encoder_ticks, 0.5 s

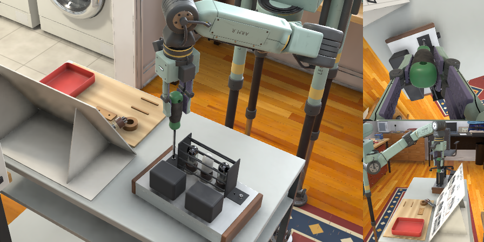R joints -39 116 73 84 65 108 66, 726 -76 223, 0 0 -100, -87 48 0, 31. Torso joints 608. Base. Camera 1631 356 1037, -69 -32 -65, -45 89 4
1607,3366,2877,3000,2788,3276,2800,31,608,0,0,2048

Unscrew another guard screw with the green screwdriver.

1603,3401,2921,2988,2754,3248,2054,19,608,0,0,2048
